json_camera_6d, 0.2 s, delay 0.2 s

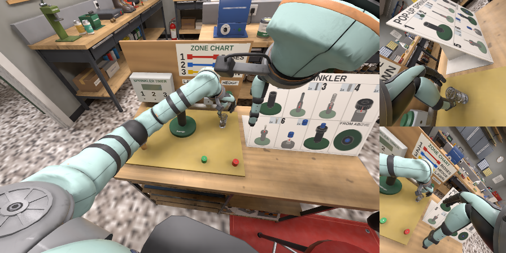R 139 -47 299, 5 64 76, 34 -73 59, 81, tips 13 -10 103, 18 89 104, 3 90 105. L 153 -59 593, 5 64 76, -86 41 -29, 43, tips 13 -12 105, 18 -67 105, 3 -67 105. Camera 527, -5 -64 -76
{"right": {"position": [0.139, -0.047, 0.299], "rotation": [-0.940, -0.228, 0.254, 0.338, -0.730, 0.595], "gripper": 0.081, "thumb": [0.013, -0.010, 0.103], "index": [0.018, 0.089, 0.104], "middle": [0.003, 0.090, 0.105]}, "left": {"position": [0.153, -0.059, 0.593], "rotation": [0.500, 0.645, -0.578, -0.864, 0.412, -0.288], "gripper": 0.043, "thumb": [0.013, -0.012, 0.105], "index": [0.018, -0.067, 0.105], "middle": [0.003, -0.067, 0.105]}}

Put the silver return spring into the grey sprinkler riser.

{"right": {"position": [0.139, -0.047, 0.299], "rotation": [-0.940, -0.229, 0.253, 0.338, -0.730, 0.594], "gripper": 0.081, "thumb": [0.013, -0.010, 0.103], "index": [0.018, 0.089, 0.104], "middle": [0.003, 0.090, 0.105]}, "left": {"position": [0.154, -0.055, 0.598], "rotation": [0.501, 0.645, -0.578, -0.864, 0.412, -0.289], "gripper": 0.033, "thumb": [0.013, -0.017, 0.105], "index": [0.018, -0.062, 0.105], "middle": [0.003, -0.062, 0.105]}}
